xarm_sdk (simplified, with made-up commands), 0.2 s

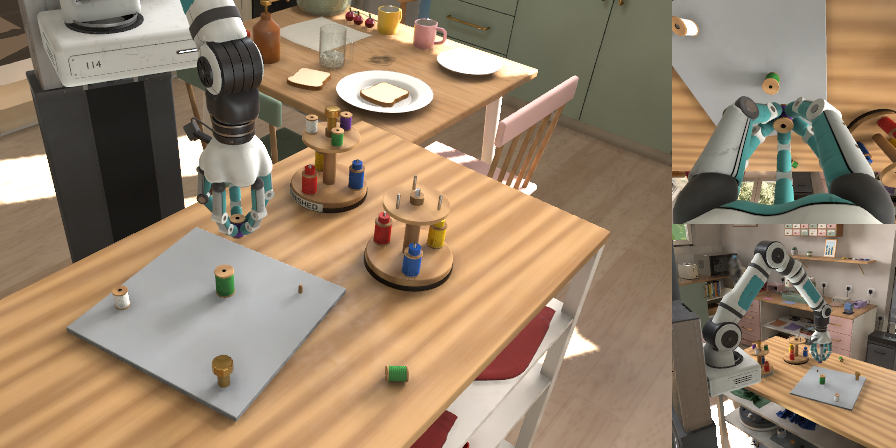R 585 57 147, 0 0 -100, 57 82 0, 18, tips 0 -18 146, 16 -6 147, 9 13 146, -10 13 147, -17 -5 147. Base. Camera 1370 -234 754, -69 41 -59, 48 88 5
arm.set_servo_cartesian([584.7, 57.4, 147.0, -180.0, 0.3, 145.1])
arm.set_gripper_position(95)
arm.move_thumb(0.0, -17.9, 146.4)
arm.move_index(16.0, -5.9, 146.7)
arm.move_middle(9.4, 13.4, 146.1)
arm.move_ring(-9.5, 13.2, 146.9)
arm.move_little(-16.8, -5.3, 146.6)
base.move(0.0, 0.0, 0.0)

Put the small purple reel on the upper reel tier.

arm.set_servo_cartesian([599.0, 107.4, 159.0, -180.3, 0.0, 146.6])
arm.set_gripper_position(18)
arm.move_thumb(0.0, -7.4, 140.8)
arm.move_index(0.2, -0.7, 137.5)
arm.move_middle(1.3, 1.5, 137.8)
arm.move_ring(0.6, -0.4, 137.7)
arm.move_little(-1.9, -0.9, 138.4)
base.move(-0.1, -0.2, 0.0)
